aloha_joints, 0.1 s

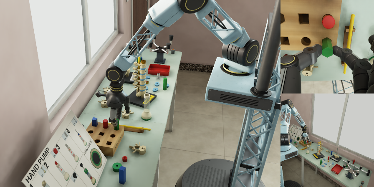R joints -60 46 -31 110 37 33 90, 575 351 911, 4 -3 -100, 9 -100 3, 17, tips 0 -21 175, 30 95 176, 0 19 178, -30 95 176. Torso joints 588. Camera 52 1510 1815, 28 -81 -51, -94 -33 2
[-1.042, 0.807, -0.543, 1.926, 0.652, 0.569, 1.565, 0.11, 0.000, -0.021, 0.175, 0.030, 0.095, 0.176, 0.000, 0.019, 0.178, -0.030, 0.095, 0.176, 0.588]

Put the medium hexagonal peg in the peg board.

[-1.027, 0.829, -0.523, 1.923, 0.666, 0.547, 1.555, 0.01, 0.000, -0.006, 0.169, 0.030, 0.095, 0.176, 0.000, -0.006, 0.167, -0.030, 0.094, 0.176, 0.587]
